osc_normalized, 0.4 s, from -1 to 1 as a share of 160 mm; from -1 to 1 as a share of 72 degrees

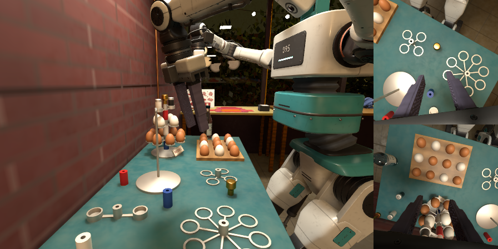R 432 -260 315, 0 0 -100, 0 100 0, 56. L 460 202 235, -25 -15 -96, -53 85 0, 47. Base. Camera 483 698 339, 1 -98 -21, -100 0 -1

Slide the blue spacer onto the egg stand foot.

[0.043, -0.107, -0.041, 0.000, 0.000, 0.000, 0.12, 0.221, 0.010, -0.363, -0.064, 0.075, 0.198, 0.26, 0.000, 0.000, 0.000]
